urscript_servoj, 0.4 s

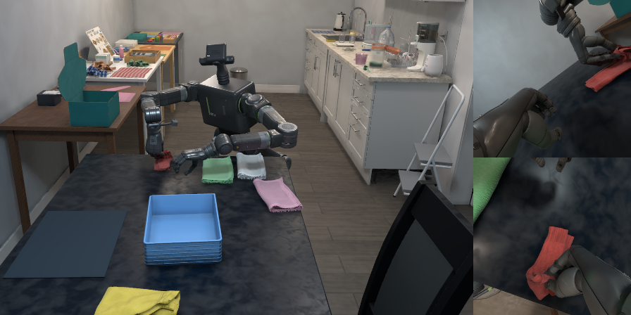R joints 104 1 -86 58 91 -101 25, 531 10 803, -60 -38 -70, 60 37 -71, 0, tips 14 36 125, 23 50 125, 4 52 126, -13 47 122, -27 49 109. L joints 82 66 -73 100 100 -26 -22, 613 238 807, 34 -30 -89, -66 60 -45, 30, tips 15 -24 124, 21 -69 125, 4 -69 125, -12 -69 122, -28 -71 109. Torso joints 133. Base. Camera 1905 1647 1632, -71 -60 -37, -65 76 2
servoj([1.8180, 0.0234, -1.4972, 1.0077, 1.5935, -1.7625, 0.4329]) # right
rq_move(255) # right
set_thumb([0.014, 0.036, 0.125]) # right
set_index([0.023, 0.050, 0.125]) # right
set_middle([0.004, 0.052, 0.126]) # right
set_ring([-0.013, 0.047, 0.122]) # right
set_little([-0.027, 0.049, 0.109]) # right
servoj([1.4374, 1.1562, -1.2745, 1.7463, 1.7538, -0.4557, -0.3827]) # left
rq_move(176) # left
set_thumb([0.015, -0.024, 0.124]) # left
set_index([0.021, -0.069, 0.125]) # left
set_middle([0.004, -0.069, 0.125]) # left
set_ring([-0.012, -0.069, 0.122]) # left
set_little([-0.028, -0.071, 0.109]) # left
set_torso([0.133])
set_base([0.000, 0.000, 0.0000])

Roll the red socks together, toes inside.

servoj([1.8232, 0.0898, -1.5154, 1.1200, 1.6249, -1.7568, 0.5174]) # right
set_thumb([0.017, 0.061, 0.116]) # right
set_index([0.020, 0.037, 0.121]) # right
set_middle([0.005, 0.045, 0.123]) # right
set_thumb([0.015, -0.023, 0.124]) # left
